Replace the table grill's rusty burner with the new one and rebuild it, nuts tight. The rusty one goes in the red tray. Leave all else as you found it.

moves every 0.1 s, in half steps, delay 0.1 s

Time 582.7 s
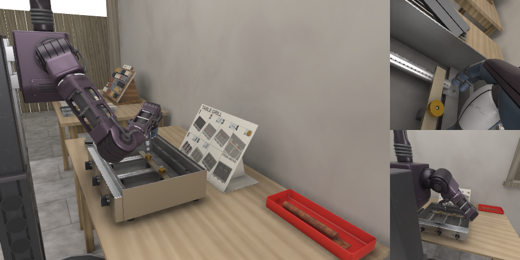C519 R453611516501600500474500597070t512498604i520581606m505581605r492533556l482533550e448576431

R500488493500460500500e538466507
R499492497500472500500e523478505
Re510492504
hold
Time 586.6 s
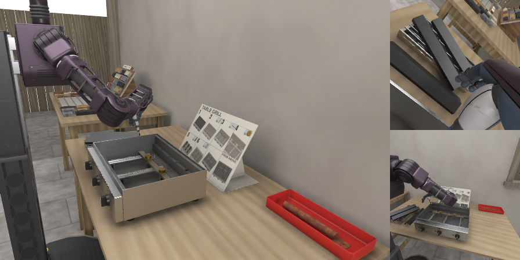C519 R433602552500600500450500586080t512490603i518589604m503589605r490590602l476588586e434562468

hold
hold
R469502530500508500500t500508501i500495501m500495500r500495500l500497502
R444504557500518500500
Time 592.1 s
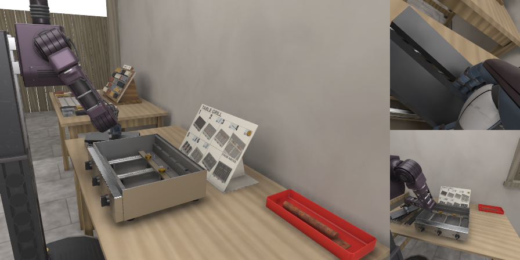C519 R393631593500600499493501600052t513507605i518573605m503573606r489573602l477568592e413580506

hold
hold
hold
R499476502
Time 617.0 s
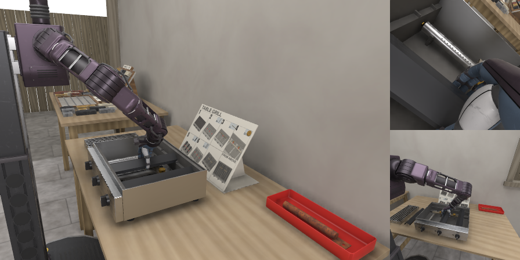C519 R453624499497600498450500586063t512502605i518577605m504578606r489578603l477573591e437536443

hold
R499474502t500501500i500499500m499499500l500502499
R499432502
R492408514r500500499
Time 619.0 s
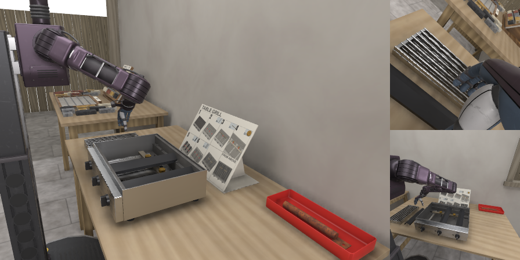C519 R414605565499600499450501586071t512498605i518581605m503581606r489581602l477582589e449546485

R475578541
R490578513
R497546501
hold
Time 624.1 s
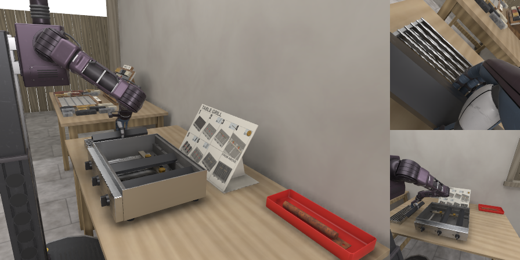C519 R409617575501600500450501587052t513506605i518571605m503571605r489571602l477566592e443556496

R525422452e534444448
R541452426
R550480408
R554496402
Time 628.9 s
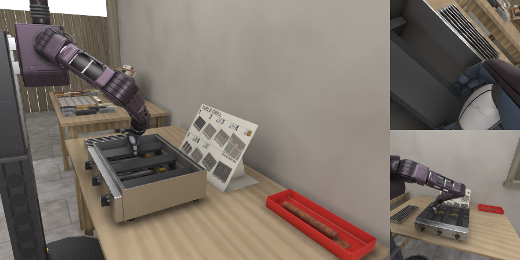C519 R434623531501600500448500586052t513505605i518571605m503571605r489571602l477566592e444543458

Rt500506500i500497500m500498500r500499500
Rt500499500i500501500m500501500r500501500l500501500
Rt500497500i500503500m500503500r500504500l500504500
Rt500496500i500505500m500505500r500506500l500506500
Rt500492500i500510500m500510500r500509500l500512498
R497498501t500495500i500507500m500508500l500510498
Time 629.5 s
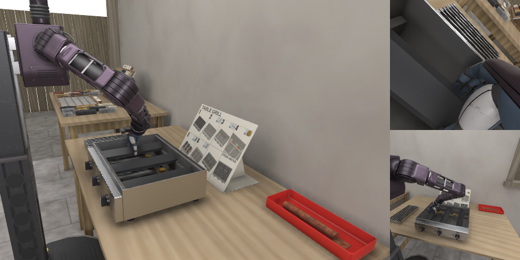C519 R434624532501600500448500586061t513501605i518575605m503575605r489576602l477571592e444543458

Rt500498500m500504500
R497492501l500503499
R499456502l500502499
R498416503t500505500i500495500m500495500r500495500l500497501
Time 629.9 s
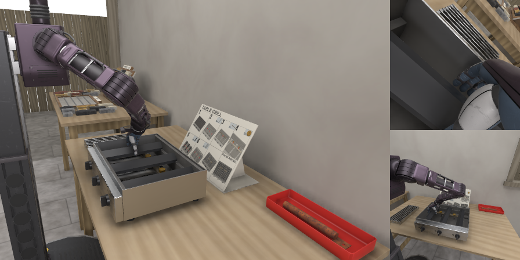C519 R434622531501600500448500586071t513497605i518581605m503581605r489581602l477581590e444542458

R489402517l500496502
R478412536499498502500t500504500m500495500r500495500l500496501e516466508
R464444562i499500500m500500499r500497500e525490544
R450476584499496502500t500506500i500497500m500498500
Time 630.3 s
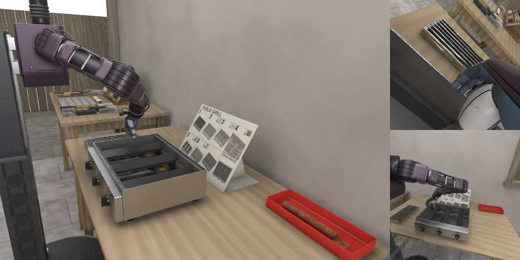C519 R431604536501600500448500585061t513502605i518576605m503576605r489576602l477575591e446535456

R443496596499496502500t500503500i500498500m500498500
R442502598t500508500i500495500m500497500
R443506596500498500500t500501500i500499500m500499500
R444510595t500498500l500499501
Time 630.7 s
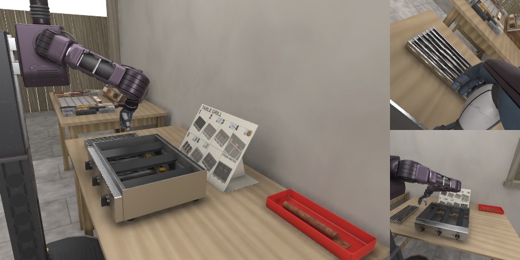C519 R420603555500600499446501584053t513508605i518573605m503574605r489575602l477575591e450540473

R444512595
R444516595i500501500
R442520594t500499500l500501500
R443520592e469524599
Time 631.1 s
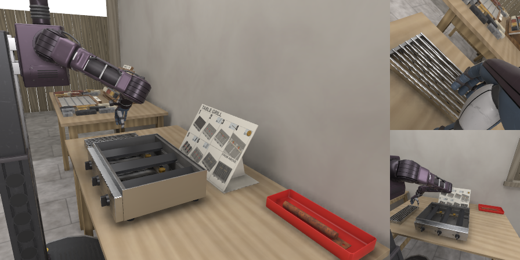C519 R409606575500600499446501584056t513505605i518573605m503574605r489575602l477575592e448548494

R443518592e463520597
R445520593
R445520593
R448518588
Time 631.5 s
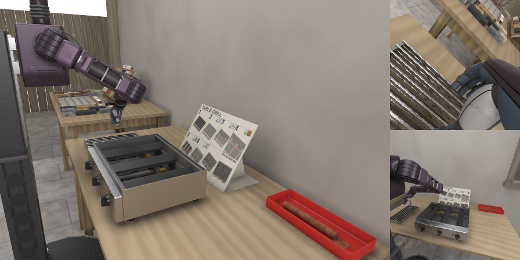C519 R397610594500600499446501584056t513505605i518574605m503574605r489575602l477576592e440553515

R466512554
R486504519
R499500502
hold
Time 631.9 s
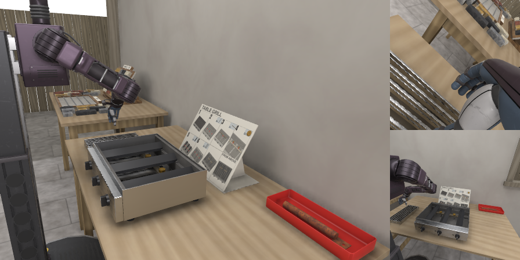C519 R391612604500600499446501584056t513505605i518574605m503574605r489575602l477576591e433555526

hold
R500542500
R500582500
R498602499
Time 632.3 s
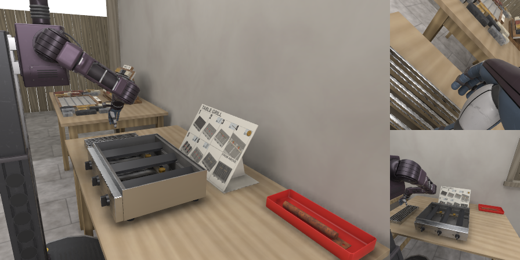C519 R392618603500600499446501584056t513505605i518574605m503574605r489575602l477576591e432556526

R500598500
R500580500e452540501
R498560499e457536497
R498534499e473522498
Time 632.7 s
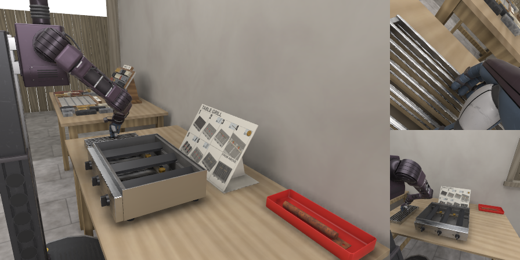C519 R392636604500600499445501584056t513505605i518574605m503574605r489575602l477576591e423565527

Re491508499
Rt500504500i500495500m500496501r500495500l500496500
Rl500495500
Rt500504500r500495500l499496500
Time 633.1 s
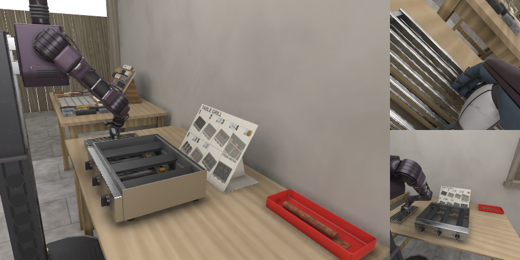C519 R392638604500600501446499584052t513506605i518571605m503571605r489572602l478573592e420568526

Rt500499500i500501500m500495500r500495500l499500499
Ri500501500r500495500l499502498
Rt500501500i500499500m500499500l499499498
Rt501517498i500491499m500497499r500498500l499497498
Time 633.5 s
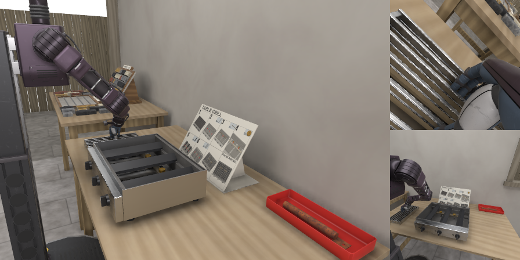C519 R392638604500600502445499584052t513505605i518571605m503569605r489568602l477569593e419568526

Rt502533494i500483498m500493499r500497499
Rt503541488i500479496m500489498r500495499
hold
Rt503540487i499477495m500486498l500498500
Rr501494499
hold
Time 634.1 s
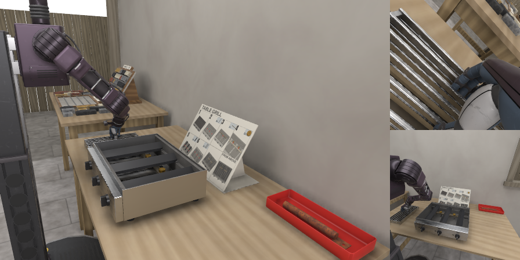C519 R392638604500600501445499584047t513509605i517569605m503569605r489568602l477565591e420568526

hold
R500498500
R500490500
R500480500
R500472500
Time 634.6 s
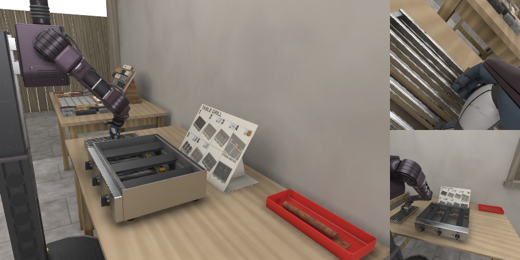C519 R392637603500600500445500584047t513509605i517569605m503569605r490568602l477564591e420567526

R497472501
hold
R497484501
hold
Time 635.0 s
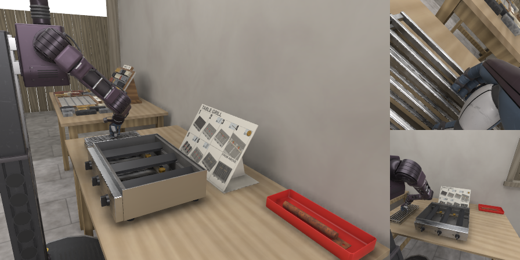C519 R392634603501600500446501584047t514509605i517569605m503568605r490568602l477564591e422567525

hold
R498492499
R498480499
R499460497t501540487m501487497
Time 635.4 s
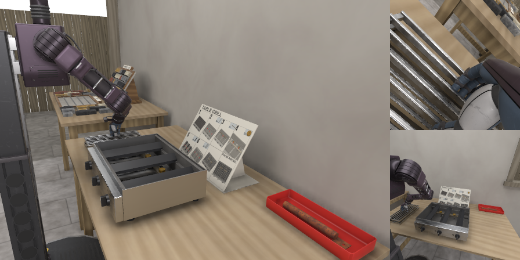C519 R392634603500600499446501584047t514509605i517569605m503568605r490568602l477564591e422566525

R506442487
R517438466
R528438447
R536438435
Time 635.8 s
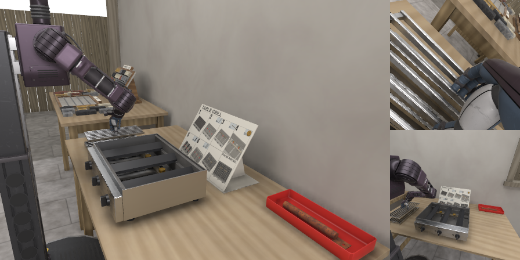C519 R394624599501600500446501584047t514509605i517569605m503568605r490568602l477564591e428564521

R540438428
R539440425
R539442425
R540442428t500540487
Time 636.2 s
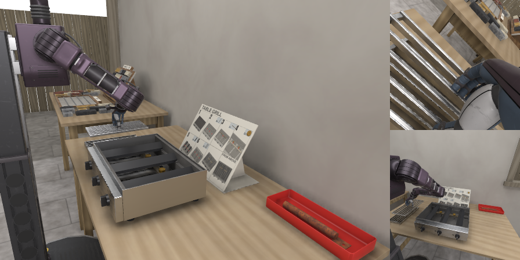C519 R403612585501600500446500584047t514509605i517569605m503568605r490568602l477564591e439559507

R541444426e539456425
R542448425e534454422
R544456421e525456417
R546468418e517460412
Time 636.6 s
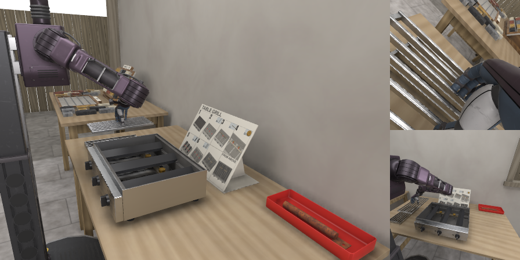C519 R412602570501600500446500584047t513509605i517569605m503568605r490568602l477564591e447551491

R545478415e508462411
R546488414e499464410
R546494414e492464410
R548496415e487462414
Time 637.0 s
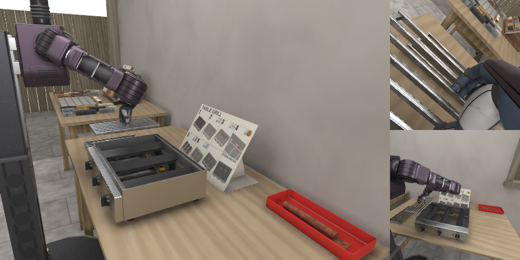C519 R422599552501600500446500584047t513509605i517569605m503568605r490568602l477564591e448544473

R547496416e484462420
R547494416500500500500e479462424
R545494415e474464428
R545494415e472466435
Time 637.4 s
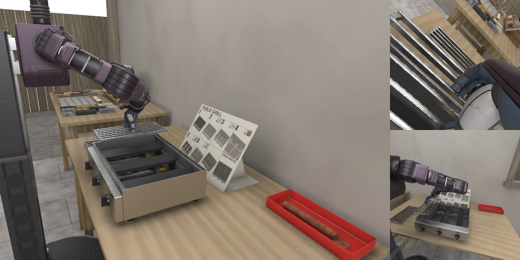C519 R432600535500600501445500584047t512509605i517569605m503568605r490568602l477564591e445537456

R545494415e470470442
R548494415500500500500e470470446
R547494416e472470454
R545494415
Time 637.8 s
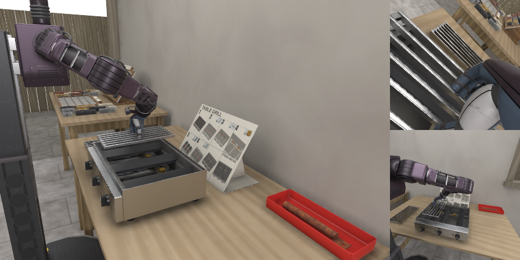C519 R442600517500600501445499584047t512509605i517569605m503568605r490568602l477564591e439530443

R547492416
R547492416
R545494415
R546494414
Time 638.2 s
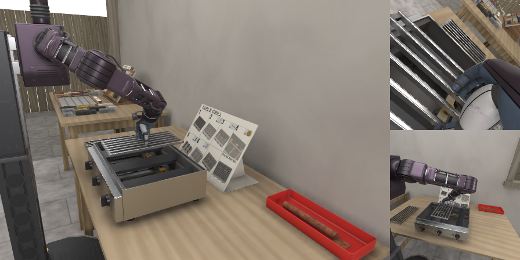C519 R453600499500600501445499584047t512509605i517569605m503568605r490568602l477564591e434525435

R545494415
R547492416500500500500
R545492420
R543492423
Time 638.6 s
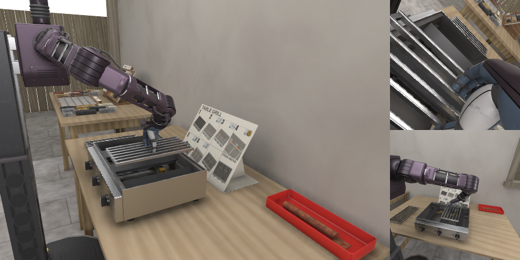C519 R463600482500600502445498584047t512509605i517569605m503568605r490568602l477564591e431523432

R538496432
R530504443
R519516462
R510528480
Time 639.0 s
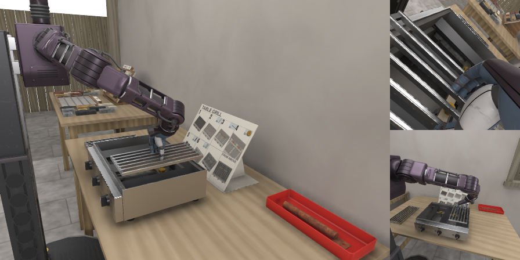C519 R471602468500600502445498584047t512509605i517569605m503568605r490568602l477564591e431524433

R501526494
Rt502540487i500477495m501486496r499494500
R496496502
hold
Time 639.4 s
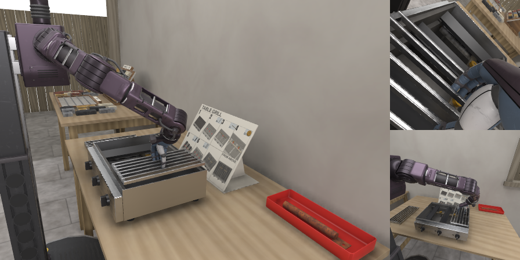C519 R472607466499600502445498584047t512509605i518569605m504568605r489568602l477564591e433528435

hold
hold
hold
R494490501
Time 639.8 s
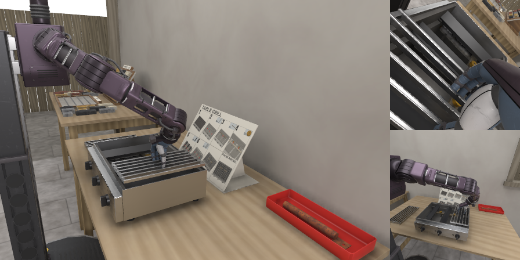C519 R472607466500600501445499584047t512509605i518569605m504568605r489568602l477564591e433528435

hold
hold
hold
R499500502
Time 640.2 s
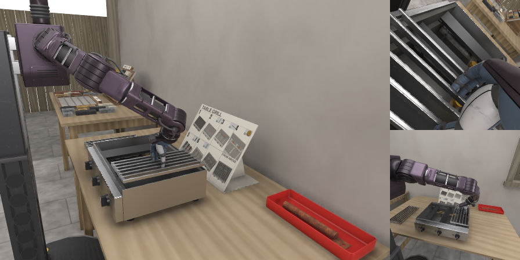C519 R471607466500600501445499584047t512509605i518569605m504568605r489568602l477564591e433528435

R499510502
R498514503e510510511
R496514502e510510511
R496512502e508510510
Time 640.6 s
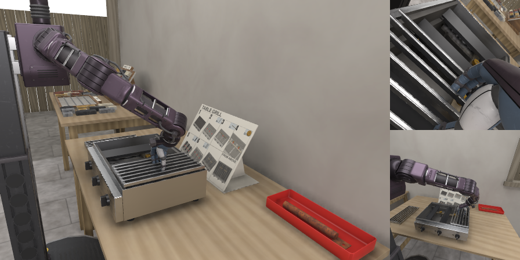C519 R472610466499600501445499584047t512509605i518569605m504568605r489568602l477564591e434529437

R496510500e506510509
R496502502e504508505
Re505504503
hold
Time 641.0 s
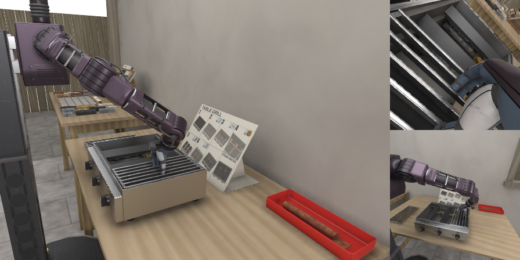C519 R472613466500600501445499584047t512509605i518569605m504568605r489568602l477564591e434531438

R497496501499500502500
hold
hold
hold
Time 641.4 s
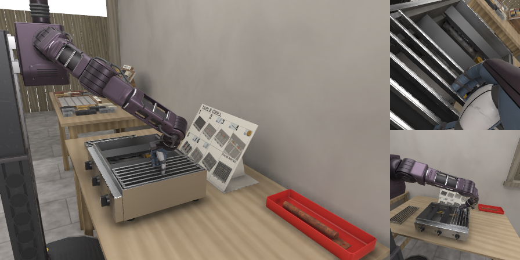C519 R472613466499600501445499584047t512509605i518569605m504568605r489568602l477564591e435531439

R497500501t501522497i500488499m500493499r501497500
Rt500499500i500499500m500499500r500499500
Rt500498500i500502500m500502500r500502500l500502500
Rt500497499i500504500m500504500r499505500l500505500
Rt500492499i500509500m500509500r500509500l500511500
Rt500494500m500509500r500506500l500510500
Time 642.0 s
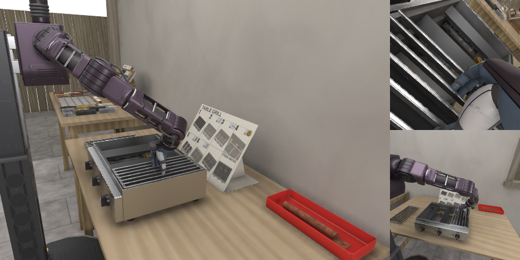C519 R472613466499600501445499584052t512506604i518571605m504570605r489570602l477566591e435532439

R498500503t500498500i500502500m500509500r501501500
Rt501500500i500497500m500510500
R495478509t501503500i500499500m500502500
R488440519t501512500i500495500m500498500
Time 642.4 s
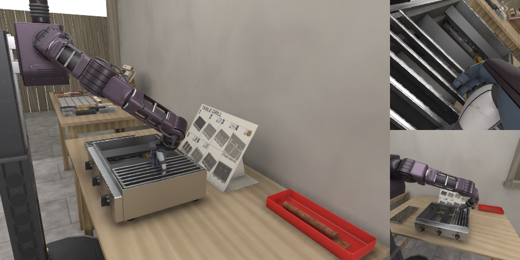C519 R472613466499600501446499584058t512504604i518575605m504574605r489575603l477576591e434531438

R475428541t500501500i500498500m500499500
R458456572i500499500
R445486593500500500500m500501500
R441498602
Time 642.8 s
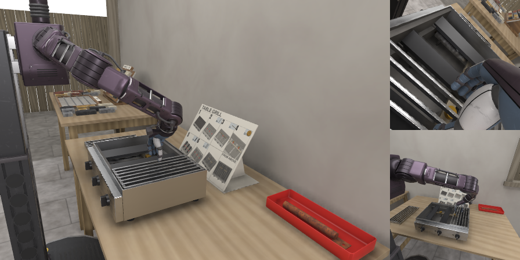C519 R467603474499600500445499584053t513508605i518573606m504574605r490574603l477576591e432525433

R440500604
R440500604t500499500e515508514
R439498603500500500500
R440498601
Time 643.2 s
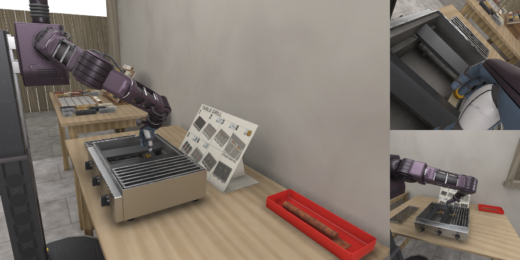C519 R455603495499600500445499584056t513505604i518574606m504574605r490574603l477576591e433526435

R439498603
R440500604
R441500602
R440498601
